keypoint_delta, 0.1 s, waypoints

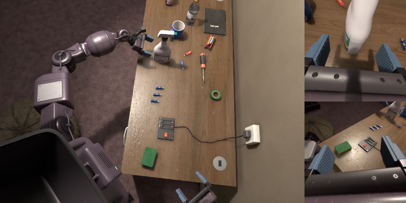R 188 860 -45, -58 24 78, 72 -30 63, 94. L 38 1037 696, 90 43 -12, -13 0 -99, 94. Camera 1146, 5 94 32, 100 -5 0

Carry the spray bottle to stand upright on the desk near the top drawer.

R500500500 L538522491503496502500497502
